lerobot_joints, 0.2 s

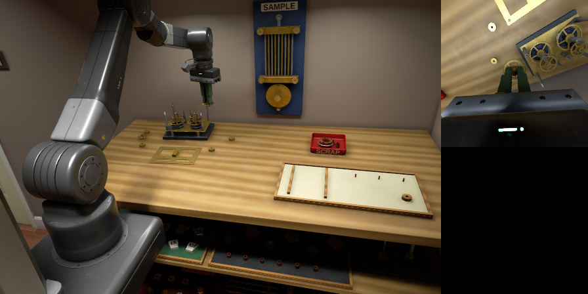R joints 1 57 48 0 75 20, 728 -75 168, -1 0 -100, 36 93 -1, 10. Torso joints 533. Base. Camera -381 -472 592, 84 27 -47, 27 -96 -8
{"j1.pos": 0.8, "j2.pos": 57.4, "j3.pos": 48.3, "j4.pos": -0.3, "j5.pos": 74.7, "j6.pos": 20.3, "grip.pos": 9, "t1.pos": 533.3, "forward.pos": 0.0, "left.pos": 0.0, "turn_left.pos": 0.0}

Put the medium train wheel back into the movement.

{"j1.pos": -3.1, "j2.pos": 61.1, "j3.pos": 39.4, "j4.pos": -0.1, "j5.pos": 79.8, "j6.pos": 24.1, "grip.pos": 0, "t1.pos": 533.3, "forward.pos": 0.0, "left.pos": 0.0, "turn_left.pos": 0.0}
